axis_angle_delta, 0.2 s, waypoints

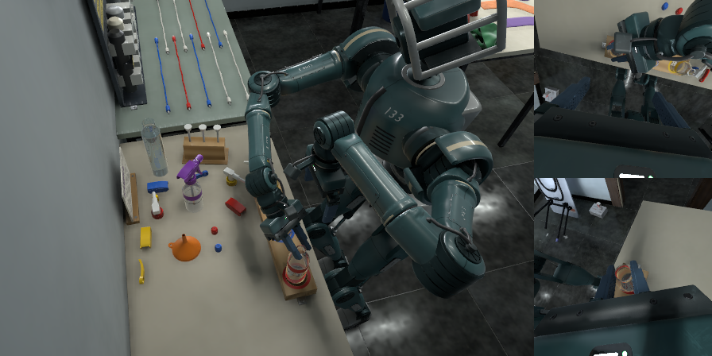R 364 203 182, -37 60 -71, 85 53 0, 26. L 331 166 352, 0 0 -100, 0 -100 0, 110. Base. Camera 623 652 1087, -20 -60 -78, -96 27 4

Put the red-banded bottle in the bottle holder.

right position: -0.2 0.0 -1.5; rotation: 0.83 0.56 -0.01 0.2; gripper: 2.1
left position: 0.0 0.0 0.0
base: 0.0 0.0 0.0
